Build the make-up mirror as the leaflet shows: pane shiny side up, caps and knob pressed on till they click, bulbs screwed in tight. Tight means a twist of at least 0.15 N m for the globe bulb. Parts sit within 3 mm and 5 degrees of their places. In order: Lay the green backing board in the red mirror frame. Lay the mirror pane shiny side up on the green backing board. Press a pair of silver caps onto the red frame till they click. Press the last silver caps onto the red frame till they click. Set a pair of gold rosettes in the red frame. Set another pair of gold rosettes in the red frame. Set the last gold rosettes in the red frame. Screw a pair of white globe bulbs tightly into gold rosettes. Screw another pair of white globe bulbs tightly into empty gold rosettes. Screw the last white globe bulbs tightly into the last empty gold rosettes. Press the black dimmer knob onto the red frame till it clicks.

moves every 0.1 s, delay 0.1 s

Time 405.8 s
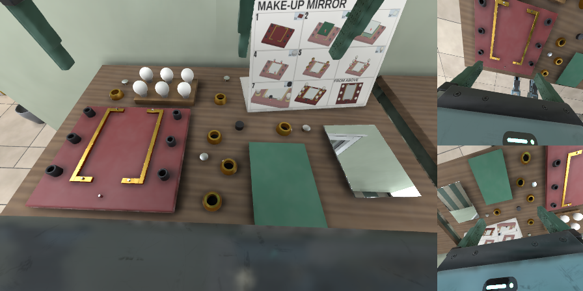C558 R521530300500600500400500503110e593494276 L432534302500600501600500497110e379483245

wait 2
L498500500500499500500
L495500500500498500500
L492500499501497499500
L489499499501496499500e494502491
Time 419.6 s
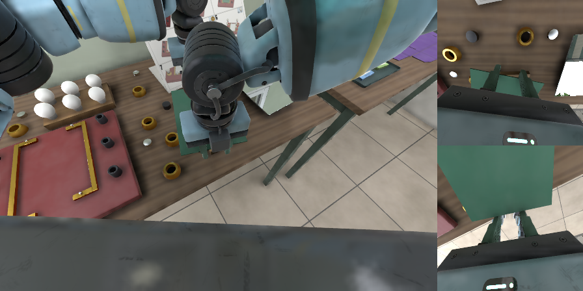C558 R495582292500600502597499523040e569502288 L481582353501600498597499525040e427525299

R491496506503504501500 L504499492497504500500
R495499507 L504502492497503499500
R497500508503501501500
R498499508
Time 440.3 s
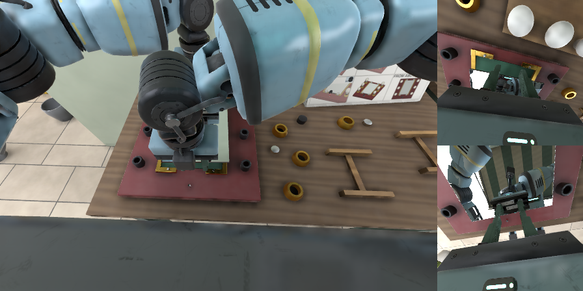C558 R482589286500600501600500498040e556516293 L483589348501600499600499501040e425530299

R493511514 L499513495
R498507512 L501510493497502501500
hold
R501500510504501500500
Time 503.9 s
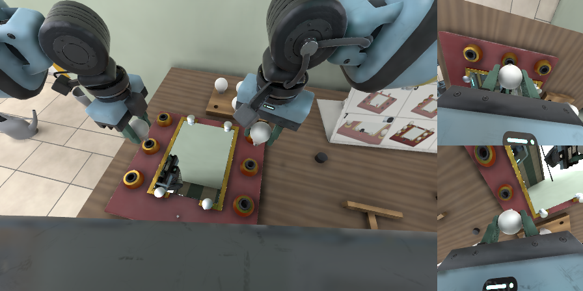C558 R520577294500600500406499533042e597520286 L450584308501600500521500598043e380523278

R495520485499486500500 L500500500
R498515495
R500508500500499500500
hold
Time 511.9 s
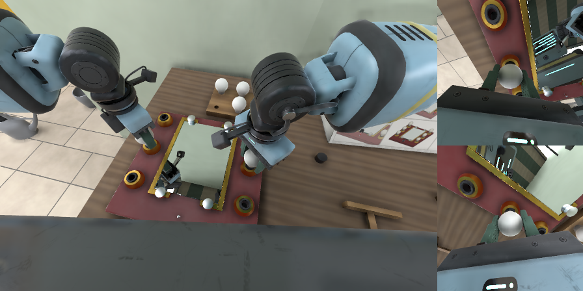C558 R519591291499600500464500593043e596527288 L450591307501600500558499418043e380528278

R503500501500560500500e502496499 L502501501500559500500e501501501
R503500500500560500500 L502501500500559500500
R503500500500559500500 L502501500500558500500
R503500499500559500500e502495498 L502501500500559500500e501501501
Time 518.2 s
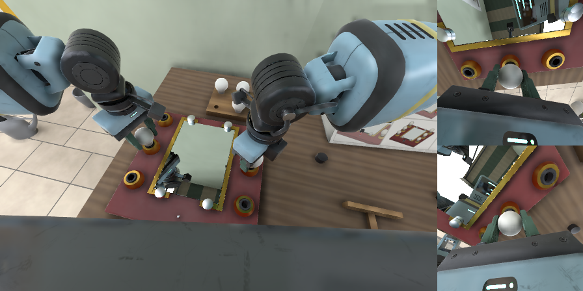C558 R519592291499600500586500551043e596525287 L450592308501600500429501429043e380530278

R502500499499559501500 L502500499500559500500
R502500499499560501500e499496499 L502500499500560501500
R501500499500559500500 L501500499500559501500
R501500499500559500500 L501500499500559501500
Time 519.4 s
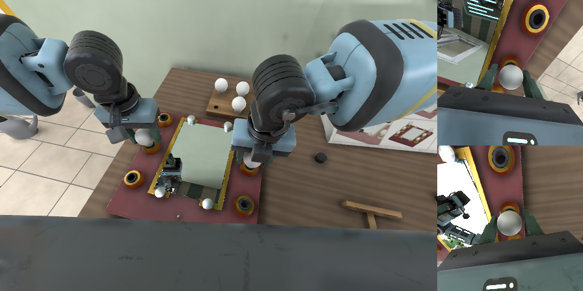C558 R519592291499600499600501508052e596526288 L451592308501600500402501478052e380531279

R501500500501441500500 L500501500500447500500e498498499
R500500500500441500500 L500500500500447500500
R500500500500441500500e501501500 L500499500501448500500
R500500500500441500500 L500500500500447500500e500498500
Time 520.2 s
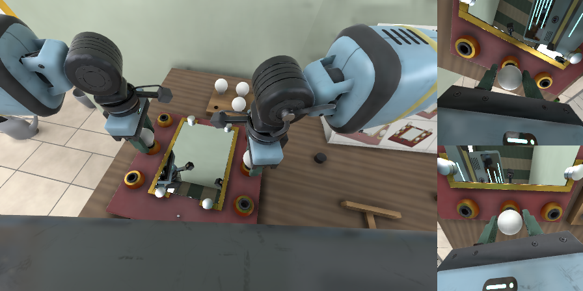C558 R519593291499600499473500596052e597529288 L450593308501600500521500402052e380531279

R500500500501441500500 L500500500500447500500
R500500500500442500500 L500499500500448500500
R500500500500441500500e500501500 L500499500500447499500e500497499
R500500500500441500500 L500501500500447500500
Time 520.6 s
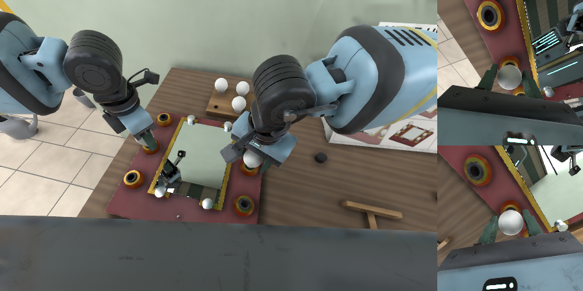C558 R519592291499600500409499541052e597529288 L451592308501600500585499447052e380529279

R500500500500441500500 L500500500500448500500
R500500500500441499500e499501501 L500500500501447500500
R500500500501441499500 L500500500501447500500e501497500
R500500500501441500500 L500500500500448500500
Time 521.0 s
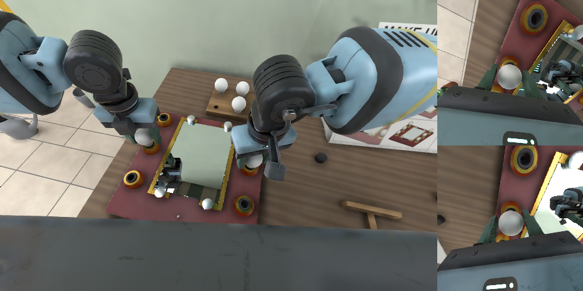C558 R519591290499600500410499456052e597529288 L450592307500600500597500522052e380528279

R500500500500444500500 L500499500500450499500
R501501500500463500500 L500501500500467500500
R500500500500485500500 L500500500500487500500
L500500500
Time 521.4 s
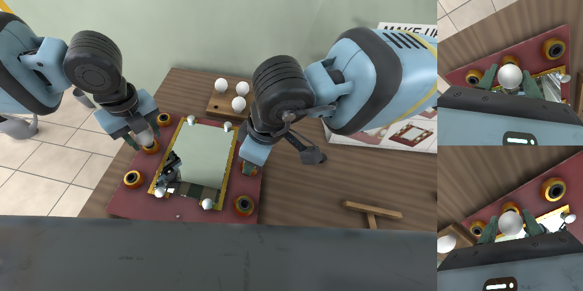C558 R519592291499600500456499410052e597531288 L451592308500600500569500572052e381529279

hold
R500500500500503500487 L500500500500502500487
R499500500500521500500 L500500500500516500500e500497500
R499501501500542500500 L500500500500532500500
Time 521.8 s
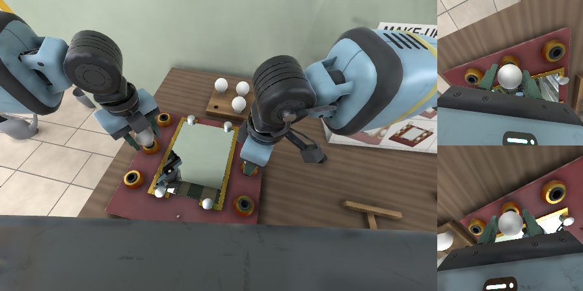C558 R519592291499600500452499412044e597531288 L450592307501600500571500570044e380529279

R499501502500553500500e497497501 L501500500500540500500
R499501502500556500500 L501500500500541500500e500500500
R499501502500555500500 L501500500500541500500
R500501502500555500500 L501500501500541500500
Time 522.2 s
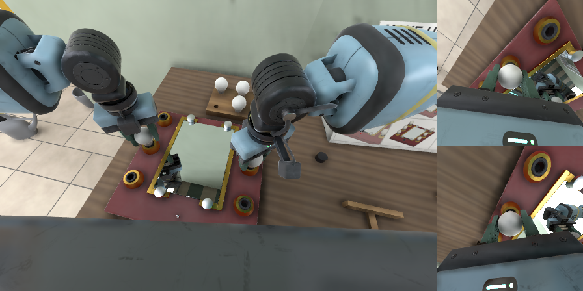C558 R519592290500600499405499470043e596529288 L450592307501600500598499520044e380529279

R500501502500556501500 L501500501500541500500
R500501502500555500500e501498500 L501500501500541500500e501499500
R501501502500555500500 L501500500500541500500
R501501502500556500500 L501500500500542500500
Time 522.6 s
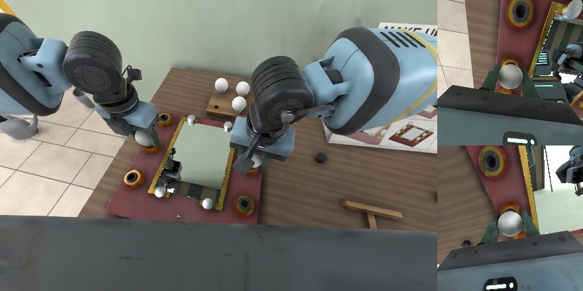C558 R518592290499600499413500549043e596529288 L450592308501600500592499460044e380529279

R501501502500556500500e502496499 L501500500500542500500
R502501502500555500500 L501500500500541500500
R502501502500555500500 L502500500500541501500
R502501501500555500500e500499500 L502500500500541501500
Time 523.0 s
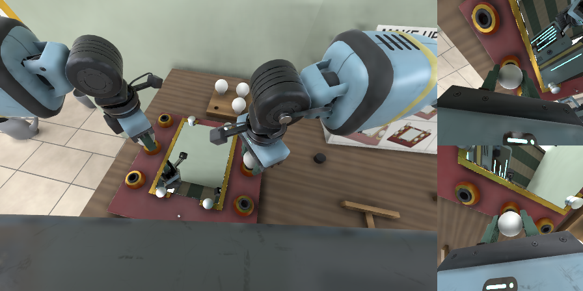C558 R518594291499600499476500597043e596530288 L450594308501600501551500414044e380531279

R502501501500555500500 L502500500500541500500e501501501
R502501501500556500500 L502500500500541500500
R502501500500556500500 L502500500500542500500
R502501500500555500500e499497500 L502500500500542500500
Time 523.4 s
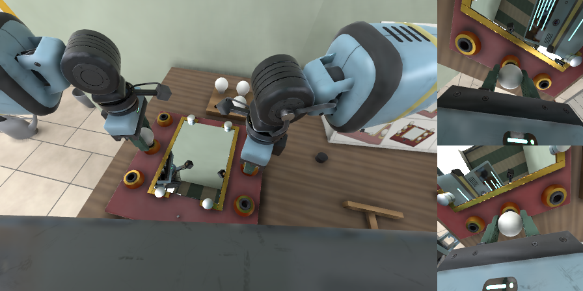C558 R518592291499600500554501584043e596527288 L450592307501600500493500400044e380530278

R502501499500555500500 L502500500500541500500e502498501
R501501499499555500500 L502500500500541500500
R501501499499555500500 L502500499500541500500
R501501499500555500500 L502500499500541500500
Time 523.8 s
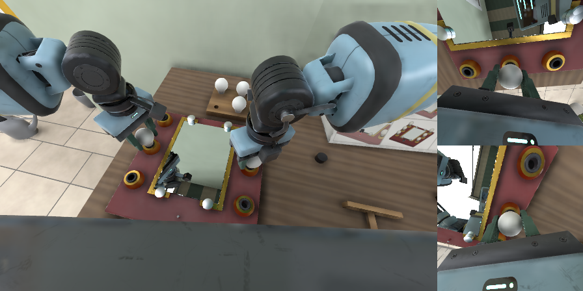C558 R519593291499600500598501518043e596526288 L450592308501600500437501423044e380531278

R500501499500556501500 L502500499500542500500e502498501
R500501499500555501500 L502500499500542501500
R500501499500554501500 L502500499500541501500
R499501499500553501500e500497500 L501500499499540500500
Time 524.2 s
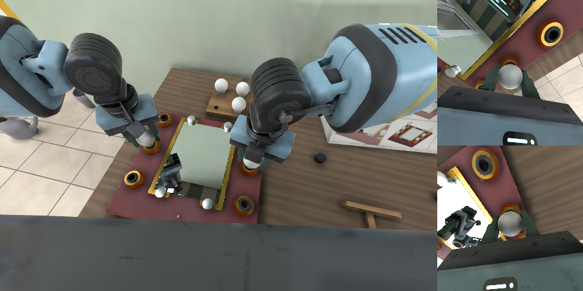C558 R519593291500600500581500441043e596526288 L450593308501600501404501473044e380531279

R499501499500536501500 L501500499499527500500
R499501500500516500500
L501499500500504500500
hold
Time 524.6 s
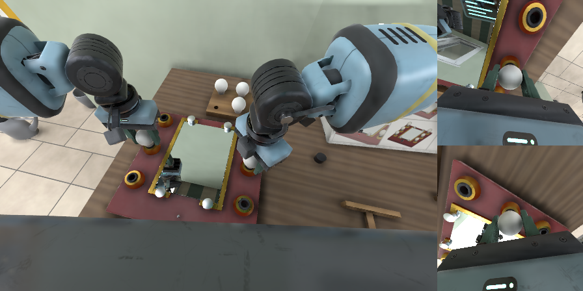C558 R519593291499600500551500414044e596525288 L450593308501600500400501502044e380532279

hold
R500500500500500500500
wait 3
R500500500500500500514 L501499500500501500514
hold
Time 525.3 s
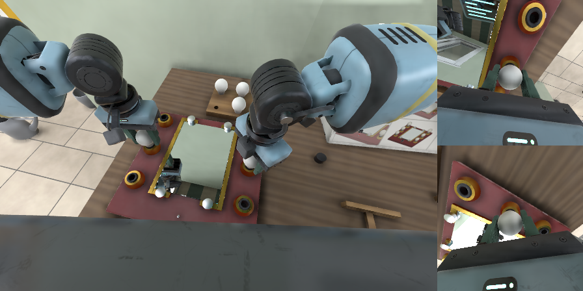C558 R519593291499600500551500414049e596525288 L450593308501600500400501503044e380532279

hold
hold
hold
R500494500500501500500 L500495500
R500486500 L500486500
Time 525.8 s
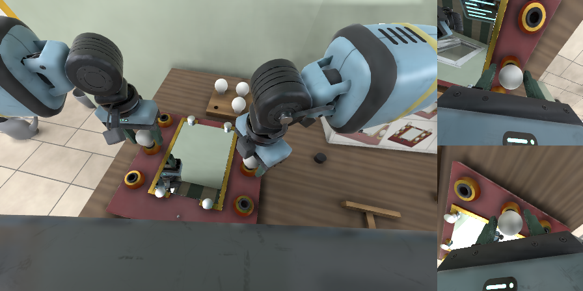C558 R519593291500600500550500414057e596525288 L451593308501600500400501504058e380531279

R500477500 L500477500
R500470501 L500471501
R501470515 L500470514
R502474533499500500500 L502474532
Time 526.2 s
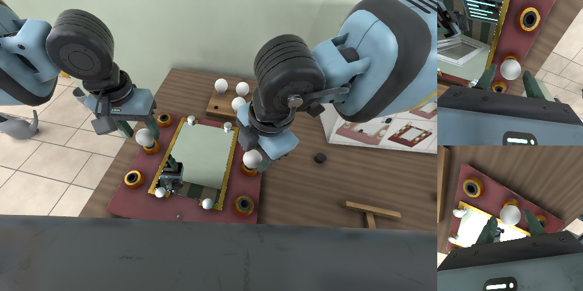C558 R519583292499600500550501413057e596519286 L451582308501600500400501504058e381527279

R502482538 L503482538e517490512
R501492529 L502492530e513493509
R500497516 L500497517
R500499506
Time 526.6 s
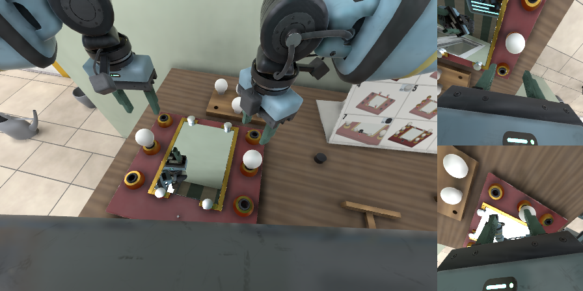C558 R519576305499600499550499413057e595518286 L451576322501600499400501504058e386524282

hold
L501500500
R500500500
L500500500 B503500493
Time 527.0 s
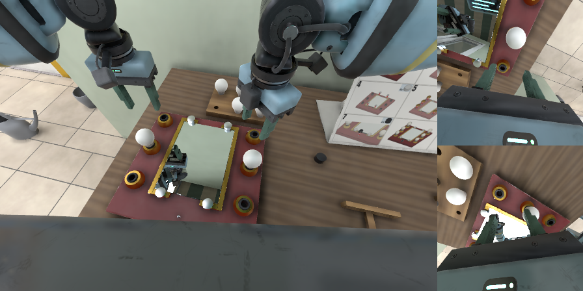C558 R519576306499600499550500413057e595518287 L451576323501600500400501504058e386524283

B510499477
B518498459
B523498449
B523498451
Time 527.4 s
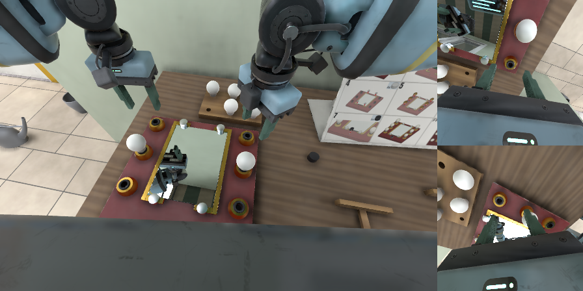C558 R519576306499600500550500413057e597518286 L451576323501600500400501504058e388524287

B517499463
B508500482
hold
hold
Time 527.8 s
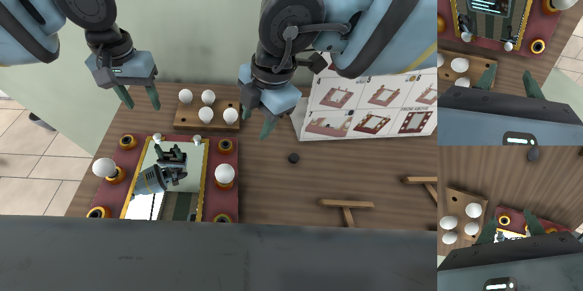C558 R519576306499600499550500413057e594518286 L451576323501600499400501504058e386524282

hold
hold
hold
hold
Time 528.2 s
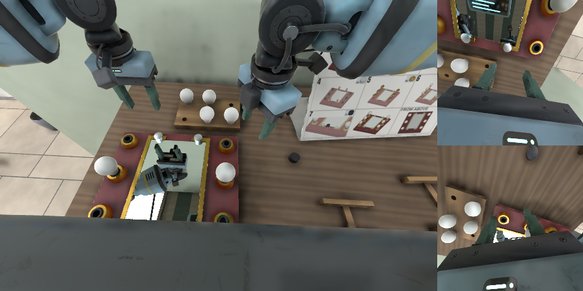C558 R519576306499600499550500413057e595518287 L451576323501600500400501504058e386524283

hold
R498500504500492500507 L505500507500490500507
R496500509500483500500 L510500515500479500500
R493501516500471500500 L517500525500465500500
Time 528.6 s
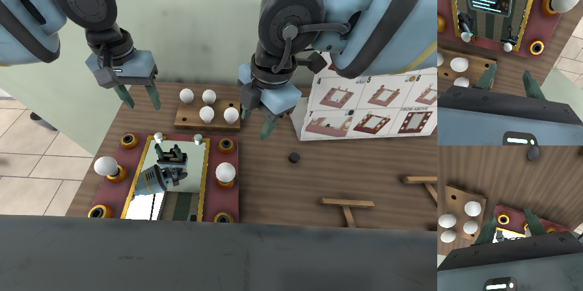C558 R519576307499600499557500418064e594519288 L452576325501600500400501494065e389524285

R491501521500461500500 L521500533500454500500e531495518
R490501524500455500500 L524500537500448500500e535494518
R490502525500453500500 L524501537500448500500e537497517
R489503524501453500500 L524504536500448500500e540501517
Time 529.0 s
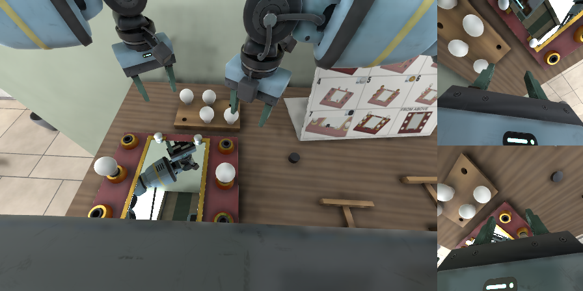C558 R515576316499600499593500463064e587523291 L461576339501600499426501432065e403523292

R489504524501453501500 L524507535501449501500e542501515
R489504524501454501500 L520511530501457501500
R490506523500456500500 L515515523501468500500
R491509519500462500500 L508517513501482499500
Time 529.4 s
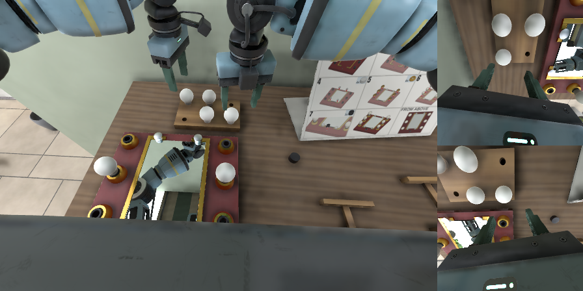C558 R510578327499600499595501530064e579526293 L470579353501600499486500401065e419525298

R493511514501472500500 L502514504
R496513507501484500500 L500508500
R499513502
R500508501
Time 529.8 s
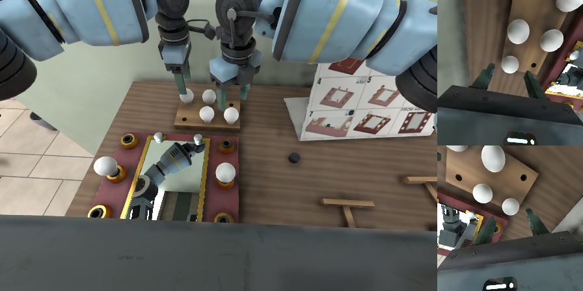C558 R507583332500600499579501561064e576530294 L471584355501600500496500400065e420527298

R500503500
L500500500
hold
hold
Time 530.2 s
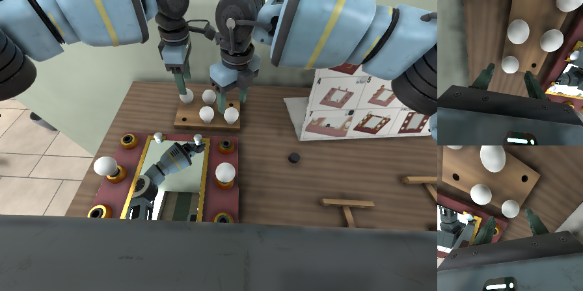C558 R507584332500600499579501561064e576530294 L471584355501600500496500400065e420527298

R500509501 L499510500
R499520501500500500493 L498520500499500500493
R499529500 L498529500
R500530500 L500531501
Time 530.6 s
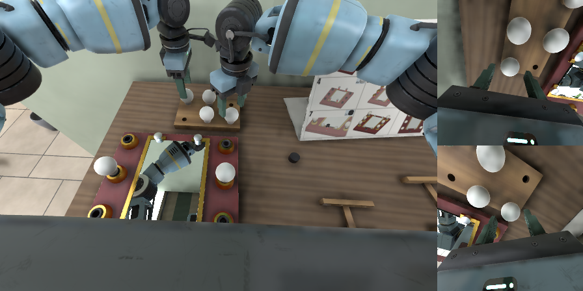C558 R507592332500600499579501561057e575534295 L471592355501600499496500400058e420531298

R500524500 L500525500
R500515500 L500515500
R500507500 L500507500
hold
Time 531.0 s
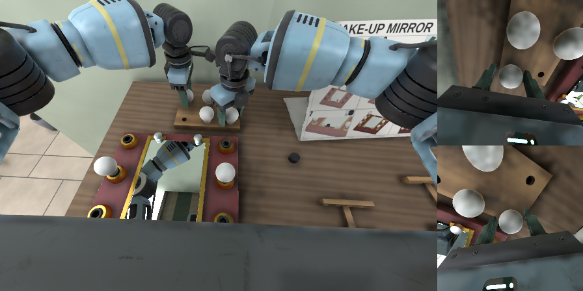C558 R507599332500600499579501561057e575538295 L471599355501600500496500400058e420535299

hold
R500500500500500500460 L500500500500500500460
R500500500500500500460 L500500500500500500460
R500500500500500500460 L500500500500500500460
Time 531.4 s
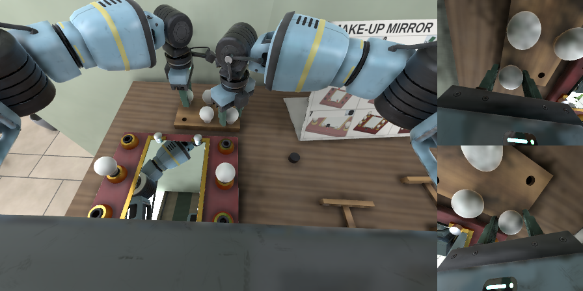C558 R507599332500600499579501561044e575538295 L471599355501600500496500400044e420535299

R500500500500500500490 L500500500500500500490
R500500500500500500490 L500500500500500500490
R500500500500500500490 L500500500500500500490
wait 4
R500493500 L500494500
R500485500 L500487500
R500478500 L500480499
